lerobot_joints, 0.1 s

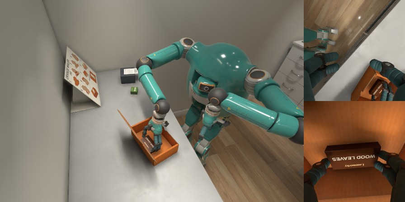R joints 100 30 -84 84 70 -75 -4, 559 13 30, 33 -1 -94, 12 99 3, 91, tips 0 -57 146, 12 54 147, -12 47 147. L joints 88 75 -57 128 100 -95 -91, 369 203 149, -1 0 -100, 97 25 -1, 56, tips 0 37 135, 12 -36 136, -12 -36 135. Torso joints 455. Base. Camera 906 429 831, -48 -56 -68, -77 64 2
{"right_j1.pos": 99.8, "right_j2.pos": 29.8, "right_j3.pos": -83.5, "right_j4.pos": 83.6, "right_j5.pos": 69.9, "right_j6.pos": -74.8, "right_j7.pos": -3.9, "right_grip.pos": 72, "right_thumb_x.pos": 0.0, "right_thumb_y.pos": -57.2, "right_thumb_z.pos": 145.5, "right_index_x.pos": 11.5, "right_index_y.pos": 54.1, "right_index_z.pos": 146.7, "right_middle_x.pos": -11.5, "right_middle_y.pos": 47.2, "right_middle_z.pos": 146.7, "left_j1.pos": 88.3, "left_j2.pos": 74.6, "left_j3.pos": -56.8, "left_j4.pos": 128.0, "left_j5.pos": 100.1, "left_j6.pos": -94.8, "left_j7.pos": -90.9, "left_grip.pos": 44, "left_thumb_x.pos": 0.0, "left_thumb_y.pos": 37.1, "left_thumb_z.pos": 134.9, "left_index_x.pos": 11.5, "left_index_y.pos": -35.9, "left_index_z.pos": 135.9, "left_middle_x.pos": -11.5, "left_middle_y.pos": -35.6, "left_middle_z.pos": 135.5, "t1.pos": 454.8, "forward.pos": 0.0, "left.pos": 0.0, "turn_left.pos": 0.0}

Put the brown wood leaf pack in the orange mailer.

{"right_j1.pos": 99.8, "right_j2.pos": 28.4, "right_j3.pos": -84.0, "right_j4.pos": 81.2, "right_j5.pos": 70.8, "right_j6.pos": -75.9, "right_j7.pos": -5.4, "right_grip.pos": 73, "right_thumb_x.pos": 0.0, "right_thumb_y.pos": -58.8, "right_thumb_z.pos": 145.6, "right_index_x.pos": 11.5, "right_index_y.pos": 55.6, "right_index_z.pos": 146.7, "right_middle_x.pos": -11.5, "right_middle_y.pos": 48.2, "right_middle_z.pos": 146.8, "left_j1.pos": 88.3, "left_j2.pos": 74.5, "left_j3.pos": -56.9, "left_j4.pos": 127.8, "left_j5.pos": 100.1, "left_j6.pos": -94.8, "left_j7.pos": -91.0, "left_grip.pos": 45, "left_thumb_x.pos": 0.0, "left_thumb_y.pos": 37.0, "left_thumb_z.pos": 134.9, "left_index_x.pos": 11.5, "left_index_y.pos": -35.7, "left_index_z.pos": 135.1, "left_middle_x.pos": -11.5, "left_middle_y.pos": -35.8, "left_middle_z.pos": 135.5, "t1.pos": 454.6, "forward.pos": 0.0, "left.pos": 0.0, "turn_left.pos": 0.0}
